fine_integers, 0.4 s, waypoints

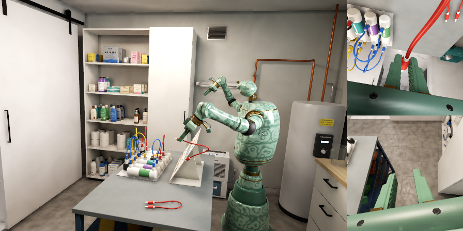R 434 -380 487, 73 13 -67, 24 -97 8, 28. L 512 658 312, 58 -6 -81, 10 99 0, 13. Base. Camera 361 1809 642, 17 -97 -17, -98 -18 4
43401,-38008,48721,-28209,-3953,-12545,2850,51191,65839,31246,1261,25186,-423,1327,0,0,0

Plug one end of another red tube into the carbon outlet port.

43419,-38006,48715,-28207,-3957,-12540,2850,51337,65295,32243,1215,25196,-322,2,0,17,-3
